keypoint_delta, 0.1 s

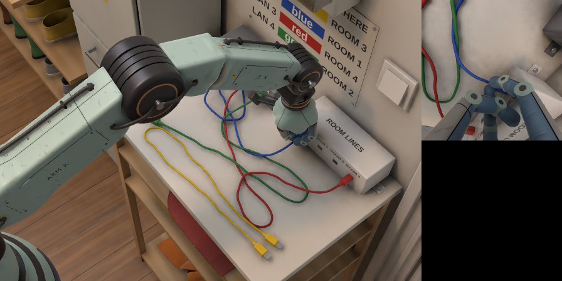R 184 1107 789, 9 99 7, 79 -12 61, 13, tips 0 28 100, 7 0 146, -8 0 145. Base. Camera 1149, 0 82 58, 100 0 0

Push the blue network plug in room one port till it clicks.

R506501504493502495511498509t500500500i501514504m500513504 B500500500
